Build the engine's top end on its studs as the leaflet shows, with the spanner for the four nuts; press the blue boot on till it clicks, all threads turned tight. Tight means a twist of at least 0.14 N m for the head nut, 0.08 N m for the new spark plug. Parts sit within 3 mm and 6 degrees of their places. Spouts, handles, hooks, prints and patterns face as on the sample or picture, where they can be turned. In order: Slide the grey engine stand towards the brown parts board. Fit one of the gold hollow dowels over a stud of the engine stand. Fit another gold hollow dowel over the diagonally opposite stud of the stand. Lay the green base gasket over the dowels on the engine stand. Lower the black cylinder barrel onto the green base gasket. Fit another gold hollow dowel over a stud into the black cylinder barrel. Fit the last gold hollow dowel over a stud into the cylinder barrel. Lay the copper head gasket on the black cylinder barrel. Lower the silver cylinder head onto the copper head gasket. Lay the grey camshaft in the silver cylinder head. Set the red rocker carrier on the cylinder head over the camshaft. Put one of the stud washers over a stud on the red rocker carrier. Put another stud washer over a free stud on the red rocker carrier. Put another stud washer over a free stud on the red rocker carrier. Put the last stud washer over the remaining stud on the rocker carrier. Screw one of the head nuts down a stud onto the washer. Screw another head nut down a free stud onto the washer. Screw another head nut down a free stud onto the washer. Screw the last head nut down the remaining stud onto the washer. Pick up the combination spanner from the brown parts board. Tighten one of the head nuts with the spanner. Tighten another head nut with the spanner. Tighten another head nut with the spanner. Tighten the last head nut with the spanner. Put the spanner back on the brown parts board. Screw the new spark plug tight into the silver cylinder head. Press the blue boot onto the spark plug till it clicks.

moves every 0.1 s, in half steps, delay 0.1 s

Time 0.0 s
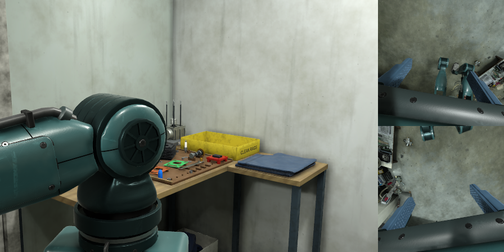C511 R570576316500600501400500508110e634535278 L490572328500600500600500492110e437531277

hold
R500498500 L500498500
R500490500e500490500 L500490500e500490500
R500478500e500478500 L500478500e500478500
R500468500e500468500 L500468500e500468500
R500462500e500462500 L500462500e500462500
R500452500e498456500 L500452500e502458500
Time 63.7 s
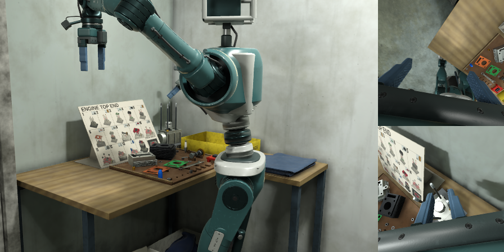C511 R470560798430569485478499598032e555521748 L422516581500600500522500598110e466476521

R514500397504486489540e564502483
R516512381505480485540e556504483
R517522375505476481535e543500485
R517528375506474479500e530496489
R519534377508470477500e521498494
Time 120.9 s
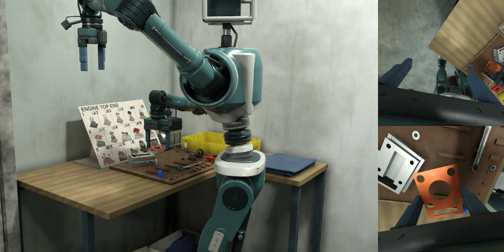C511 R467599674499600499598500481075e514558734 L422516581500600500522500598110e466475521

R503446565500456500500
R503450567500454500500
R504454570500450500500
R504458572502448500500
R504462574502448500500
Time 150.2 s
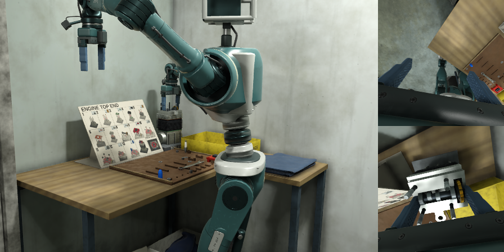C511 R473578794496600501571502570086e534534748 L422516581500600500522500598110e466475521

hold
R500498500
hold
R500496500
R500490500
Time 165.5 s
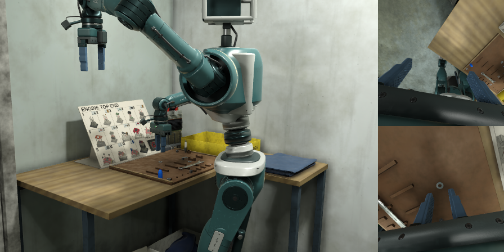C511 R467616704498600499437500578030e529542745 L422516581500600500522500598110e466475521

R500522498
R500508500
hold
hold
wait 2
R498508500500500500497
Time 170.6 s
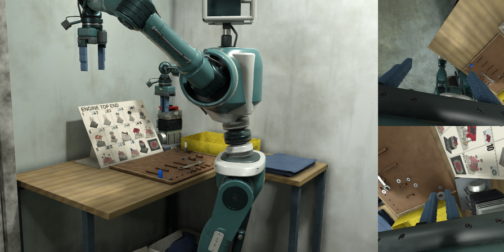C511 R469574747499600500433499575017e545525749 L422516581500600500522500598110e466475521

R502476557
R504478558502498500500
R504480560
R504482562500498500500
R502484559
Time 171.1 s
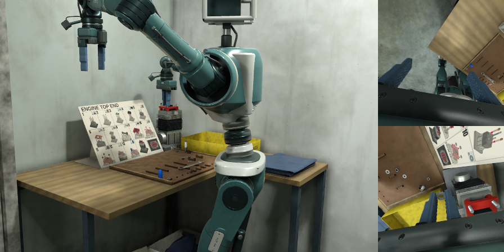C511 R470567765499600500432499573017e543525749 L423516581500600500522500598110e466475521

R502484559502498500500
R504486560
R504486562500498500500e477492502
R502488561e474492500
R502490561502498500500e472496499
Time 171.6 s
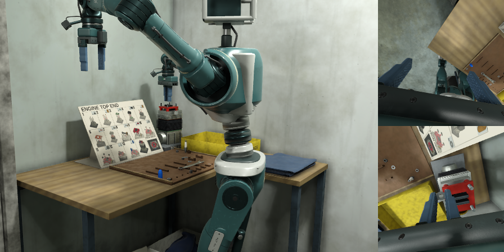C511 R470563781499600499431500572017e537524749 L423516581500600500522500598110e466475521

R504494562502498498500e464500498
R504494562e456500497
R502498561
R502506559
R502512547502498500500
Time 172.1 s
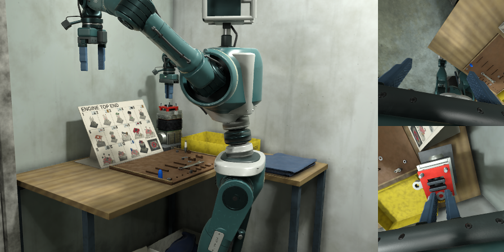C511 R471562796499600500430500571017e528524748 L423516581500600500522500598110e466475521

R501516529
R502510514
hold
hold
hold
R500504500
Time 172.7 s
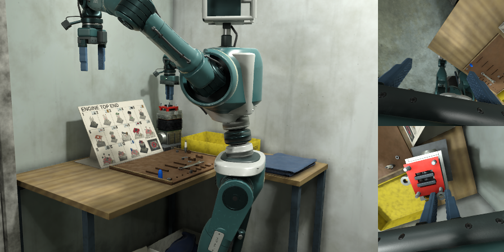C511 R471565801499600500429499571017e522523747 L423516581500600500522500598110e466475521

R500508500
R500510500
R498510500500502502500
R498510498
R500510498
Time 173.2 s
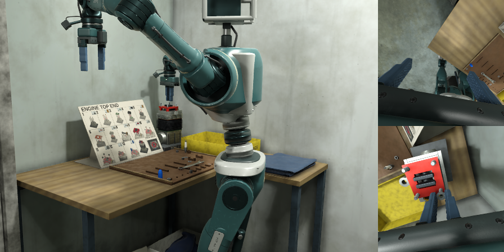C511 R471567801499600500430499571017e523524747 L422516581500600500522500598110e466475521

R500510500
R500510502
R500512500
R500512500
R500510500
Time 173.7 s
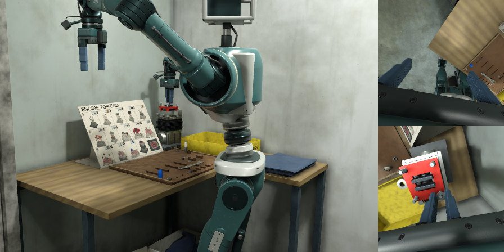C511 R471569801499600500430499571017e523525747 L422516581500600500522500598110e466475521

R500510500
R500510500
R500508500
R500506500
hold
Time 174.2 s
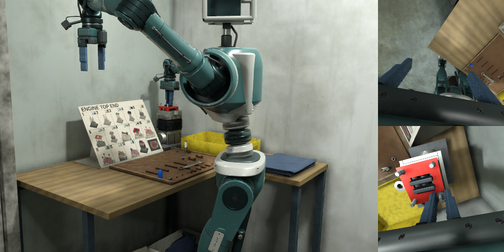C511 R471572801499600500430499571017e524526747 L423516581500600500522500598110e466475521

hold
R500500500500500500514
hold
hold
R500498500
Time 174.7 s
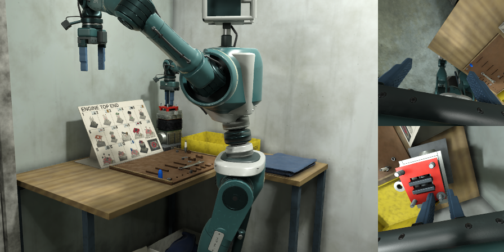C511 R471572801498600500430499571031e524526747 L422516581500600500522500598110e466475521

R500496500
R500490500
R500474500
R501460494
R507454469
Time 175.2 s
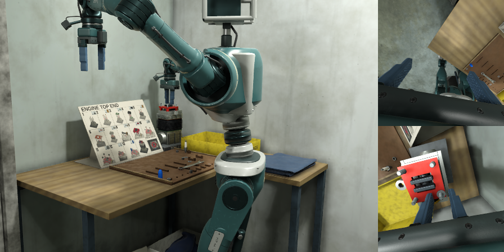C511 R471568801498600500430499571031e524524747 L422516581500600500522500598110e466475521

R518456442
R528476420500502500500
R531498404
R533516392498502500500
R536526386
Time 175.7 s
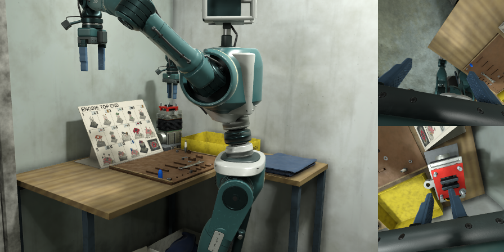C511 R477562782498600501431498572031e547522749 L423516581500600500522500598110e466475521

R536534384496504499500
R535538388
R533544390498504500500
R533548390498504500500
R532552394498504500500e534490490
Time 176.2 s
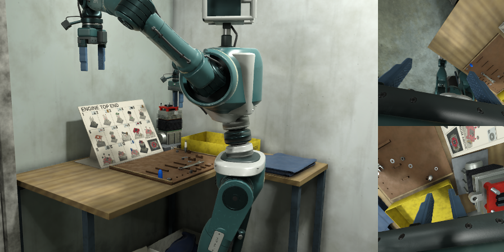C511 R486572753499600501433498574031e563515746 L423516581500600500522500598110e466475521

R534556398498504500500
R531562400498504500500
R531568404498504500500
R528574409498504500500
R525580415
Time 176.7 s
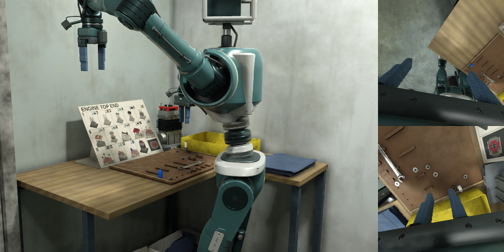C511 R494586729499600501435499576031e567515745 L423516581500600500522500598110e466475521

R523588425498502500500
R521594437
R514588454500502500500
R509574471
R505558485500502500500
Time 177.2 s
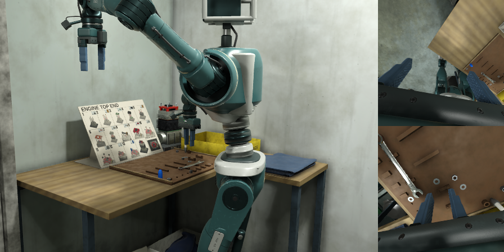C511 R500612709499600500437500578031e555524748 L423516581500600500522500598110e466475521

R503544494
R500526498
R500510500
hold
hold
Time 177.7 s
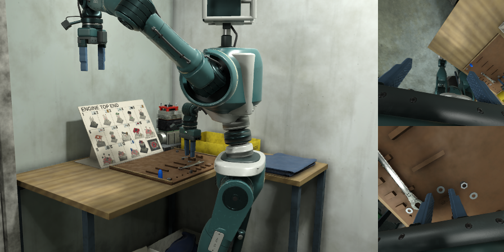C511 R501620708499600500438500578031e552527748 L423516581500600500522500598110e466475521

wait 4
R500508500500500500497
R500518500
R502522500
R500520500
R500518500
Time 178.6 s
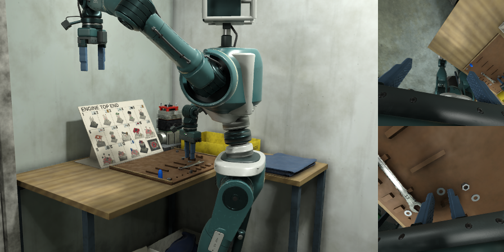C511 R501623708499600500438500578028e551529748 L422516581500600500522500598110e466475521

R500518500
R500518500
R500516500
R500512500
hold
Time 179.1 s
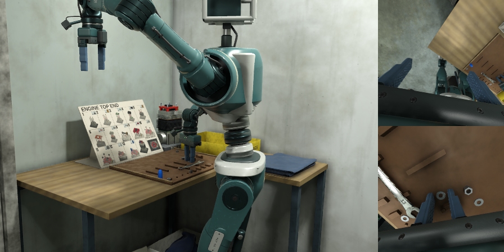C511 R501627708499600500438499578027e550531748 L423516581499600501522500598110e466475521

hold
R500512500500500500481
hold
hold
hold
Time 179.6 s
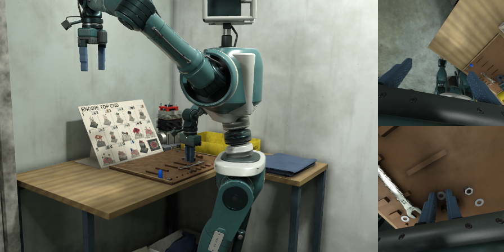C511 R501627708499600500437499578017e550531748 L423516581500600501522500598110e466475521

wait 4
R500500502
R500486502
R500468502
R500456502
R497452504
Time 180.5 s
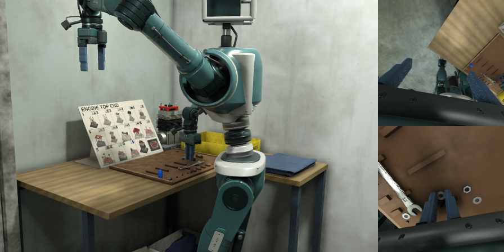C511 R501624708499600500438499578017e551529748 L422516582500600500522500598110e466475521

R497450506
R494444511
R493440517
R490442521500498500500
R488444524
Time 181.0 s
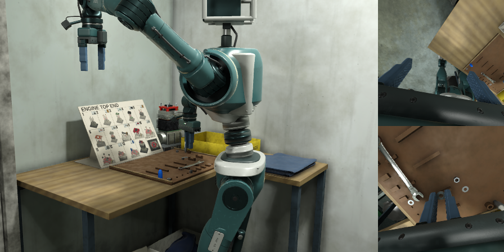C511 R499608711499600500437499578017e558520747 L423516581500600500522500598110e466475521

R485446528
R484448534500498500500
R484452536
R481454537500498500500
R481456541
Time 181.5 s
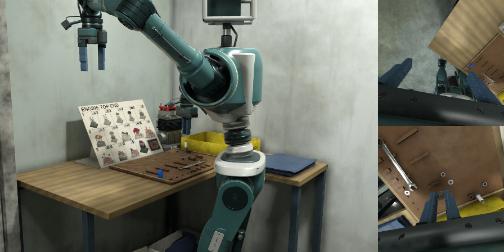C511 R495593719499600500436499577017e563516746 L423516581500600500522500598110e466475521

R480458543500498500500
R478462545e504506501
R478464545500498500500
R478466547
R477466549500498500500
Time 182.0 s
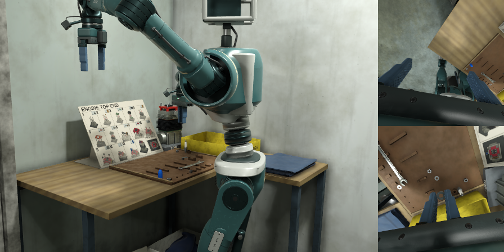C511 R490582731499600500435499576017e563516746 L423516581500600500522500598110e466475521

R475468549
R475470551502498500500
R475472551502498500500
R475472551500498500500
R475474552500498500500
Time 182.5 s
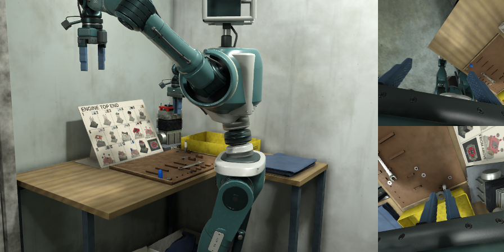C511 R483574745499600500433499575017e559519747 L423516581500600500522500598110e466475521

R476476555502498500500
R474478554502498500500
R472480554500498500500
R474482554500498500500
R474482554502498500500
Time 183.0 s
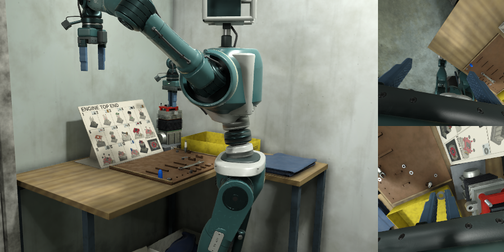C511 R477568758499600499432500573017e552522749 L423516581500600500522500598110e466475521

R474482554502498500500
R474484556
R474488556502498500500e455502502
R472490556
R472490556
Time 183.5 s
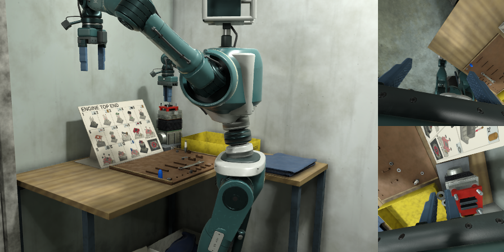C511 R469563774499600500431499572017e538524749 L422516581500600500522500598110e466475521

R474494556500498500500
R474498558
R474504554
R479512541
R487516526
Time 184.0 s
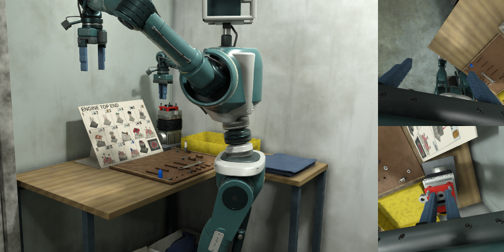C511 R463563788499600499430500571017e525525748 L422516581500600500522500598110e466475521

R494510513
hold
R500500500
hold
hold
hold
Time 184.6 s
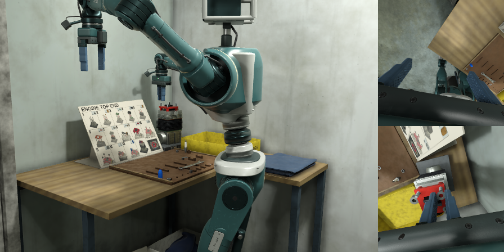C511 R461565791499600500430499571017e520524747 L423516581500600500522500598110e466475521

R500502500
R500506500
R500510498
R498512498
R498512500
R500510500
